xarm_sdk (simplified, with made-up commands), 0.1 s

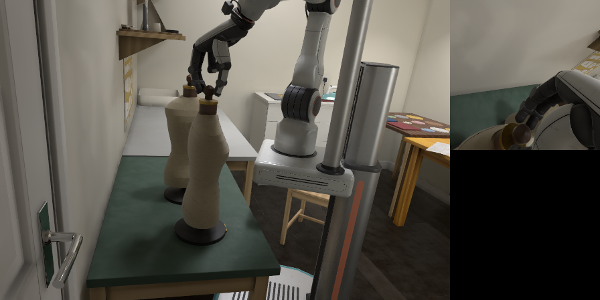R 324 287 470, -1 -1 -100, 90 -44 -1, 37, tips 22 38 176, 34 95 178, 9 96 178, -14 57 88, -31 56 79. Base. Camera 86 1209 608, 18 -93 -32, -97 -22 8
arm.set_servo_cartesian([323.9, 287.0, 469.8, -179.7, 0.8, 63.8])
arm.set_gripper_position(228)
arm.move_thumb(21.7, 37.7, 176.3)
arm.move_index(34.2, 95.5, 177.6)
arm.move_middle(8.6, 95.7, 177.6)
arm.move_ring(-14.1, 56.9, 87.8)
arm.move_little(-31.0, 56.1, 79.4)
base.move(0.0, 0.0, 0.0)

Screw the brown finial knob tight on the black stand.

arm.set_servo_cartesian([323.8, 285.9, 470.9, -180.0, -0.3, 89.4])
arm.set_gripper_position(234)
arm.move_thumb(21.0, 37.1, 176.3)
arm.move_index(34.2, 95.3, 177.7)
arm.move_middle(8.6, 95.8, 177.5)
arm.move_ring(-14.1, 57.6, 89.7)
arm.move_little(-30.2, 55.9, 81.5)
